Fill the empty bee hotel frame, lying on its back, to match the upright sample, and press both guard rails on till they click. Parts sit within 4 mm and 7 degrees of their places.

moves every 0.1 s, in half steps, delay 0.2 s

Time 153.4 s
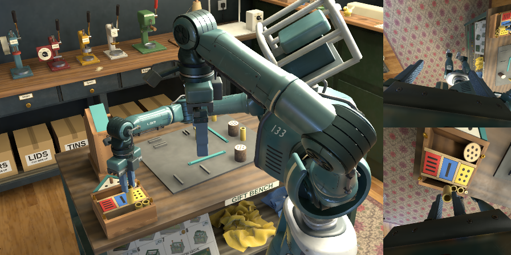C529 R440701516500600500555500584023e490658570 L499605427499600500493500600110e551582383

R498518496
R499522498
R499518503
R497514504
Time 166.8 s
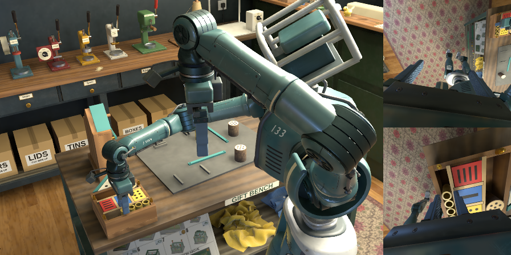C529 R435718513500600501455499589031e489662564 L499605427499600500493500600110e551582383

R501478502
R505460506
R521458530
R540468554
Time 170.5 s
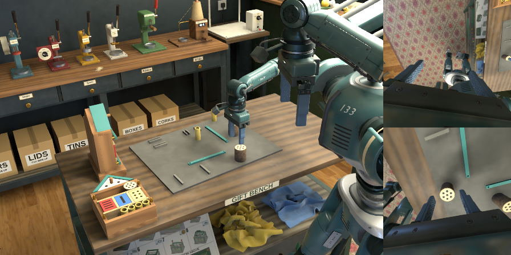C529 R539710606500600500455500589059e598644648 L554604453499600500492500600110e605582409

hold
hold
hold
hold
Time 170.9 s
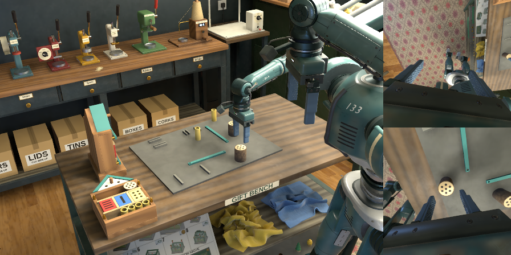C529 R539710606500600500455500589059e600644648 L554605453499600501492499600110e607582409

hold
hold
hold
R499524498
R498548496499502503500
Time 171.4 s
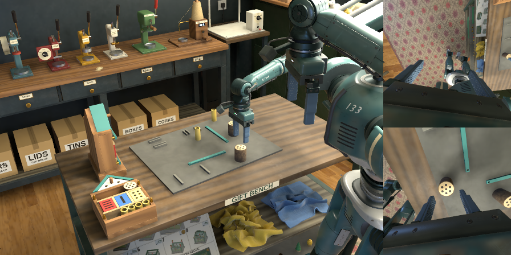C529 R539710607500600500455500589059e600644648 L554605453499600500492499600110e607582409

R497554495
R498544496
R499526498
hold
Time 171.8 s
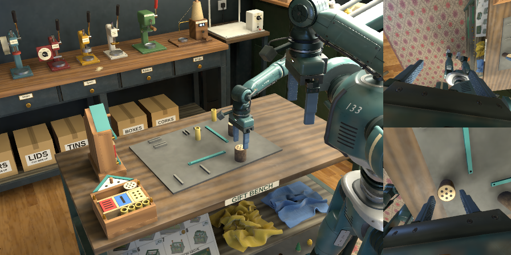C529 R539719606499600500455500589059e598647648 L554605453499600500492500600110e607582409

hold
R500500500500502500460
R500500500500502500460
R500500500500500500460
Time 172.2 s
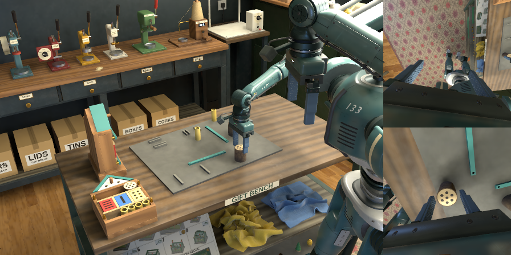C529 R539721606499600500455499590059e598647648 L555605453499600500492500600110e607582409

R500500500500500500460
R500496500500500500490
R500478500500500500490
R500458500500500500490
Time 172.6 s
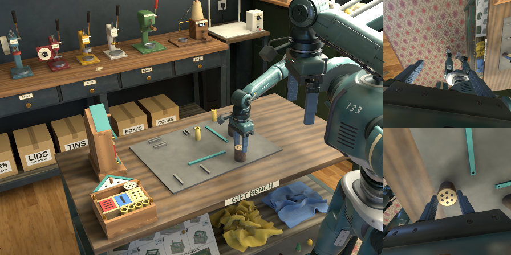C529 R539721606499600500456499590046e598647648 L555605453499600500492500600110e607582409

R496440497
R489428492
R473426482500498500500
R457434472
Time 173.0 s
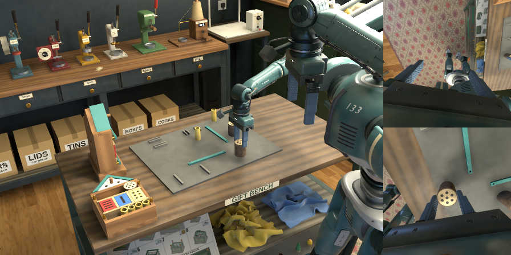C529 R538709605499600500456499590046e599645648 L555605453499600500492500600110e607582409

R437452460
R423472449502500499500
R415490442
R412498441e406522442
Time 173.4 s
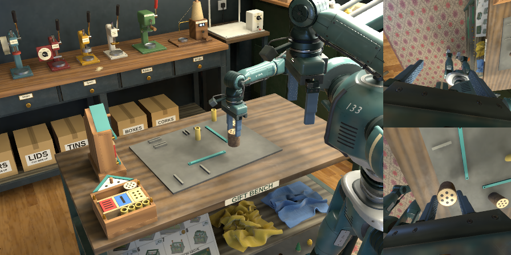C529 R527699598499600500456500590046e584651642 L555605453499600500492500600110e607582409

R412502441500498500500
R412500441
R411502439
R411502439
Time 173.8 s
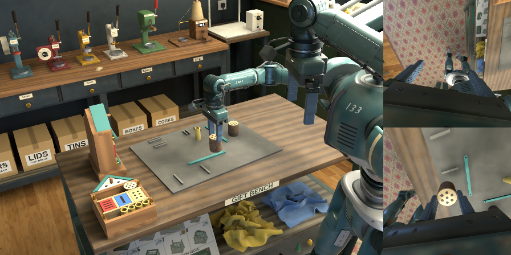C529 R506698584501600500455500589046e564655628 L555605453499600500492500600110e607582409

R412502441
R417500445501498502500
R434502457
R454502471
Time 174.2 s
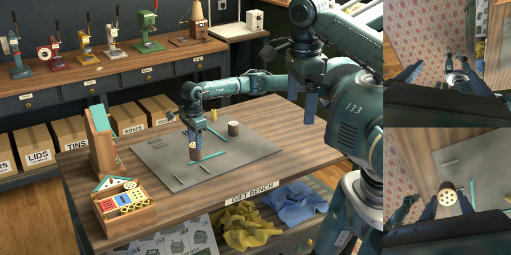C529 R489699572501600500455501589046e549654610 L554605453499600500492500600110e607582409

R476500487
R492500497
hold
hold
